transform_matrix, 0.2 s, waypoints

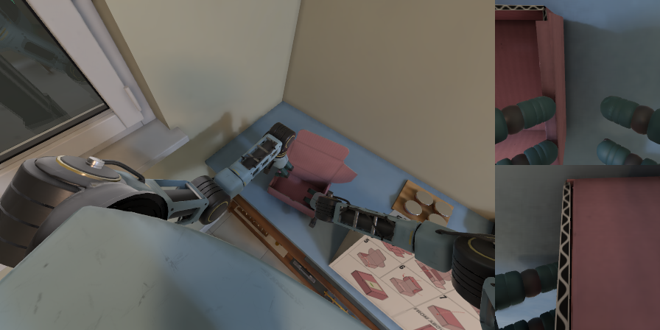R 497 -84 13, 52 -1 -85, 5 100 1, 7, tips 19 -10 108, 19 12 107, -19 16 107, -19 -11 107. L 501 136 64, 1 0 -100, 4 100 0, 28, tips 19 22 109, 19 -22 108, -19 -22 108, -19 22 109. Base. Head 30 58. Camera 105 34 737, 46 27 -85, 50 -87 0
right matrix: -0.854 0.047 0.519 0.497 0.047 0.999 -0.013 -0.084 -0.519 0.013 -0.855 0.013; gripper: 0.007; thumb: 0.019 -0.010 0.108; index: 0.019 0.012 0.107; middle: -0.019 0.016 0.107; ring: -0.019 -0.011 0.107
left matrix: -0.999 0.040 0.008 0.501 0.040 0.999 -0.004 0.136 -0.008 -0.003 -1.000 0.064; gripper: 0.028; thumb: 0.019 0.022 0.109; index: 0.019 -0.022 0.108; middle: -0.019 -0.022 0.108; ring: -0.019 0.022 0.109
base: 0.000 0.000 0.000
head: 0.525 1.014

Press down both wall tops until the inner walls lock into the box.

right matrix: -0.839 0.049 0.541 0.500 0.045 0.999 -0.021 -0.084 -0.542 0.006 -0.841 0.005; gripper: 0.005; thumb: 0.019 -0.009 0.107
left matrix: -0.999 0.042 0.006 0.500 0.042 0.999 0.001 0.136 -0.006 0.002 -1.000 0.052; gripper: 0.037; thumb: 0.019 0.023 0.109; index: 0.019 -0.032 0.115; middle: -0.019 -0.029 0.113
